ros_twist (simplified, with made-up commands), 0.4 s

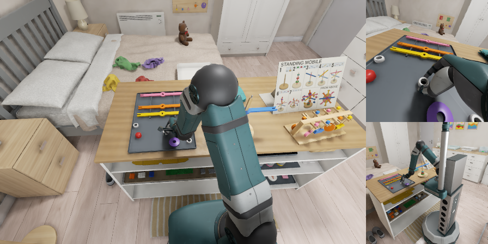R 560 207 806, 14 48 -87, 97 -25 2, 14, tips 15 25 124, 15 65 125, 7 43 68. Base. Head -5 50. Camera 17 166 1520, 64 -6 -77, -10 -100 0

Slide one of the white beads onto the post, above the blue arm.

twist: {linear: {x: -0.005, y: -0.063, z: 0.104}, angular: {x: 0.00, y: 0.00, z: -0.09}}
gripper: {position: 0.000}
thumb: {thumb_x: 0.000, thumb_y: 0.000, thumb_z: 0.000}
index: {index_x: 0.000, index_y: 0.000, index_z: 0.000}
middle: {middle_x: 0.000, middle_y: 0.000, middle_z: 0.000}
cmd_vel: {linear: {x: 0.000, y: 0.000}, angular: {z: 0.000}}
head: {pan: 0.00, tilt: 0.00}
